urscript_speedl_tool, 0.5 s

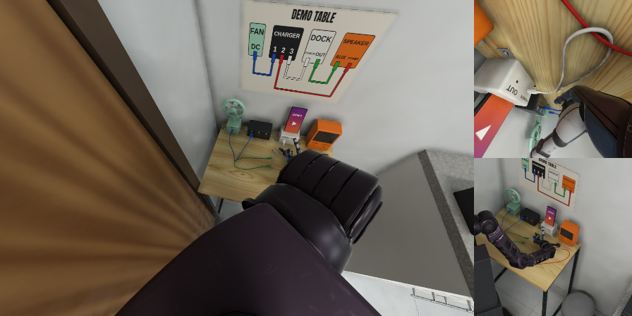R 240 627 428, -51 -32 80, -50 87 3, 56, tips 13 -8 104, 13 86 105, 5 36 62, -8 34 55, -18 33 50. Base. Head -42 60. Camera 1559, 0 87 50, 100 0 0

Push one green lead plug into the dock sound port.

speedl(in_tool([-0.049, 0.007, -0.009, -0.20, 0.32, 0.25]), a=5)
rq_move(106)
set_thumb([0.001, 0.021, -0.004])
set_index([0.001, -0.022, -0.006])
set_middle([0.000, 0.000, 0.000])
set_ring([0.000, 0.000, 0.000])
set_little([0.000, 0.000, 0.000])
set_base([0.000, 0.000, 0.000])
set_head([0.00, 0.00])
